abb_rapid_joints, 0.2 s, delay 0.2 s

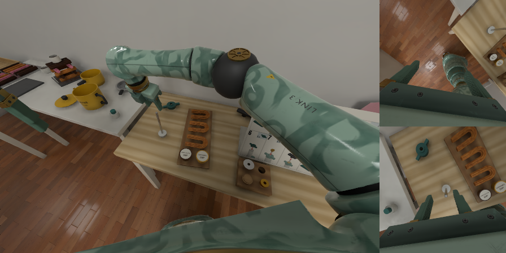R joints 100 -12 -99 52 117 -106 134, 562 61 1007, 22 -17 -96, -59 -80 1, 50. L joints 131 72 -98 121 160 -132 104, 362 329 1158, 0 0 -100, 7 -100 0, 110. Torso joints 338. Base. Camera 141 -13 1368, 61 -11 -78, -18 -98 0
T_ROB_R: MoveAbsJ [100.3,-12.1,-98.9,51.8,116.7,-106.2,134.4], vmax, fine, tool0;
T_ROB_R: g_MoveTo 49.8;
T_ROB_L: MoveAbsJ [130.7,71.7,-98.4,121.3,160.3,-132.1,103.9], vmax, fine, tool0;
T_ROB_L: g_MoveTo 110.0;
Set_torso [338.1];
Set_base [0.0,0.0,0.0];

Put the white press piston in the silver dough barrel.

T_ROB_R: MoveAbsJ [97.8,-11.0,-100.3,54.6,113.7,-103.5,135.6], vmax, fine, tool0;
Set_base [0.0,0.1,0.0];
